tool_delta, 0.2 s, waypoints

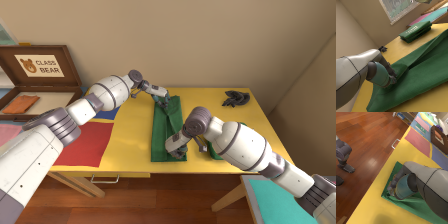R 59 653 306, 26 97 0, -97 26 1, 0, tips 18 53 152, 31 61 154, 6 61 152. L -23 644 638, 27 96 0, -96 27 0, 0, tips 22 -49 154, 31 -66 156, 4 -59 153. Base. Head 0 48. Camera 1424, 0 74 67, 100 0 0

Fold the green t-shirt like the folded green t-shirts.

R499499500t508530485i497479489m501492496 L499501500t504463483i498528487m502509495 B500500500 E501500
